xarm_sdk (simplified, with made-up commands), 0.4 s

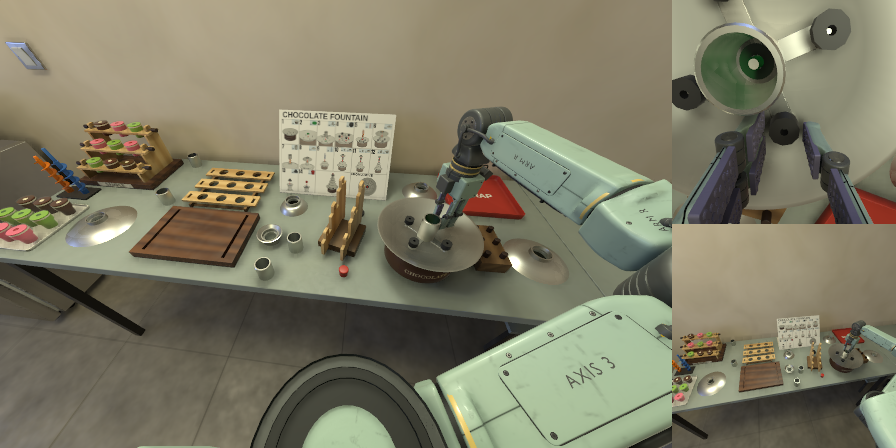R 716 -225 127, 0 -1 -100, 91 41 0, 32. Base. Camera 236 10 551, 70 9 -71, 12 -99 0
arm.set_servo_cartesian([715.6, -225.4, 127.2, 180.0, 0.3, 113.9])
arm.set_gripper_position(223)
base.move(0.0, 0.0, 0.0)

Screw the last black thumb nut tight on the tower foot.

arm.set_servo_cartesian([715.5, -224.8, 130.5, 179.9, 0.2, 162.2])
arm.set_gripper_position(222)
